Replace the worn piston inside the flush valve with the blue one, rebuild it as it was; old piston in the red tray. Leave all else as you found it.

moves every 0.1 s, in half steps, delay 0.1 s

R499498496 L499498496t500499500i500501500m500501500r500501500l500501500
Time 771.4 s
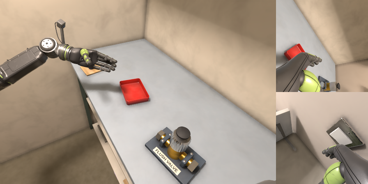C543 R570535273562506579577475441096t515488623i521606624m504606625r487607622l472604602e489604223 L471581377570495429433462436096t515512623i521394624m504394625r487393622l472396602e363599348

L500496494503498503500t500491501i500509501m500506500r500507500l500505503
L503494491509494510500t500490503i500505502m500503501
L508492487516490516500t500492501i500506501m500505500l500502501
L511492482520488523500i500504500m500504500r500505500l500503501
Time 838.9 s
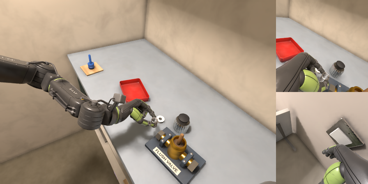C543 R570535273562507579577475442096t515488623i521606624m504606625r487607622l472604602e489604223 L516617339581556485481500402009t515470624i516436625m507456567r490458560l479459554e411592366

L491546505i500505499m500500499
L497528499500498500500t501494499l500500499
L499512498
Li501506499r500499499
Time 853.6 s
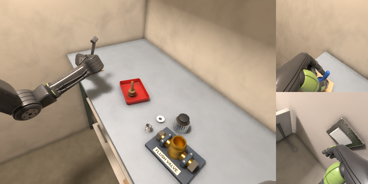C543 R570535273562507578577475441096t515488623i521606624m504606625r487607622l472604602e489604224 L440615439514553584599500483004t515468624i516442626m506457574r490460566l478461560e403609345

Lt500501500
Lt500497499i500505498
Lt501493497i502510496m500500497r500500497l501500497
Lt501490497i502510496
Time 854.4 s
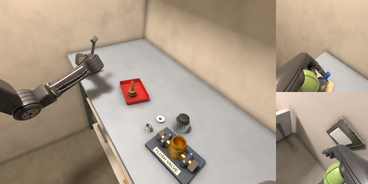C543 R570535273562507578577475441096t515488623i521606624m504606625r487607622l472604602e489604224 L441614439515553583598500483001t515467624i517445625m506456570r491460562l479461556e403609345

L517444474500524500500i501508497m500500497r500500497l500500498e473502502
L532450450500530500500e474506489
L547464431500534500500m500500497r499499498l500499498e477510480
L557478421500534500500e483512474
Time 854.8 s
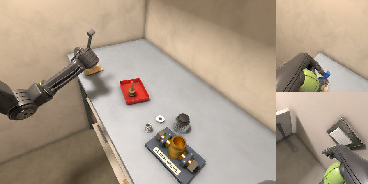C543 R570535273562506579577475442096t515488623i521606624m504606625r487607622l472604602e489604224 L447603431531553579593500464001t515466624i516445625m506456567r491460558l479461553e397610343

L559486421500534500500m500500497r499499499e487512473
L561488420500534500500m500499498r500499499l500499499e490510474
L561490420502532499500e495510477
L558492419502532499500e497508478
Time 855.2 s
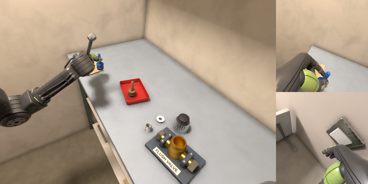C543 R570535273562506578577475441096t515488623i521606624m504606625r487607622l472604602e489604224 L461601413550553569581500441001t515466624i516445625m507456563r490459557l479459552e395613338

L558492419500532500500r500499499l500499499e500508481
L561492420500532500500e503506484
L561492420500532500500e506504486
L561492420499532498500m500500499r499498499e508504487
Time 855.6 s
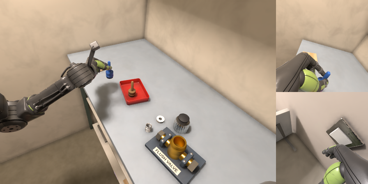C543 R570535273562506578577475441096t515488623i521606624m504606625r487607622l472604602e489604224 L475600395564553555565501424001t515466624i516445625m507455563r490458556l478458551e396614334

L561492420499532498500e513504488
L560492423500532500500e515502489
L561490422500534500500e518502490
L561490422500534500500e523502493
